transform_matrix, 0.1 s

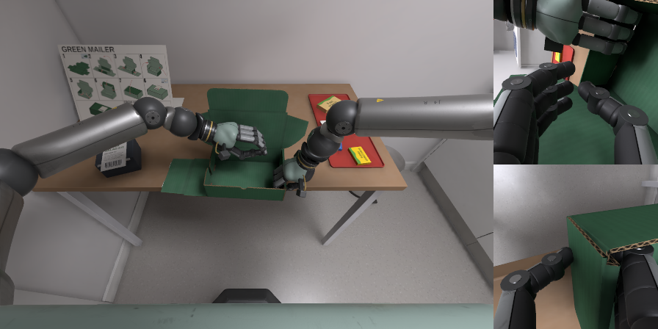R 484 -121 824, 2 29 -96, 4 96 29, 3, tips 0 -10 142, 23 11 145, 0 11 145, -23 10 145. L 544 -39 947, 0 -89 -45, -13 45 -88, 4, tips 0 12 145, 23 -10 147, 0 -10 147, -23 -10 147. Base. Head 0 52. Camera 130 0 1407, 61 0 -79, 0 -100 0
right matrix: -0.999 0.040 0.025 0.484 0.046 0.957 0.286 -0.121 -0.012 0.287 -0.958 0.824; gripper: 0.003; thumb: 0.000 -0.010 0.142; index: 0.023 0.011 0.145; middle: 0.000 0.011 0.145; ring: -0.023 0.010 0.145
left matrix: -0.992 -0.129 0.000 0.544 -0.058 0.449 -0.892 -0.039 0.115 -0.884 -0.453 0.947; gripper: 0.004; thumb: 0.000 0.012 0.145; index: 0.023 -0.010 0.147; middle: 0.000 -0.010 0.147; ring: -0.023 -0.010 0.147
base: 0.000 0.000 0.000
head: -0.003 0.909

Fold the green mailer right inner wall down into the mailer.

right matrix: -0.999 0.039 0.026 0.484 0.045 0.957 0.288 -0.121 -0.013 0.289 -0.957 0.824; gripper: 0.000; thumb: 0.000 0.010 0.132; index: 0.023 -0.005 0.137; middle: 0.000 -0.003 0.139; ring: -0.023 -0.006 0.137
left matrix: -1.000 -0.008 0.029 0.551 -0.029 0.489 -0.872 -0.076 -0.008 -0.872 -0.489 0.945; middle: 0.000 -0.009 0.147; ring: -0.023 -0.009 0.147
